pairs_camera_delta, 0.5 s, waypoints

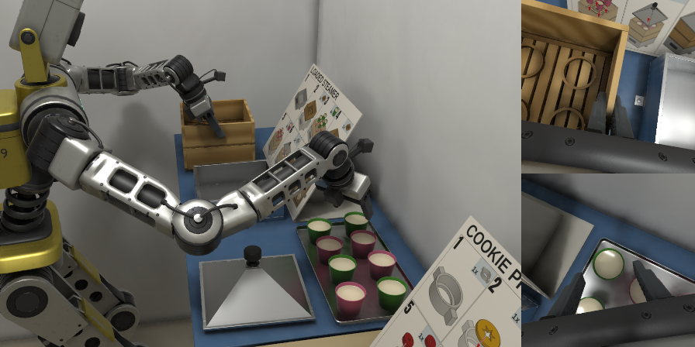R 201 74 1214, 35 57 75, 76 29 -58, 71. L -112 -112 1524, 48 74 46, 15 45 -88, 8. Base. Camera 703, 0 -89 -45

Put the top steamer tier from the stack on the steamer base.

R: position x=+0 y=+0 z=+0 | L: position x=-4 y=-23 z=-31 rotation rx=+0.3 ry=+5.3 rz=+2.2 grip=-8 | base forward=+0 left=+0 turn_left=+0.0
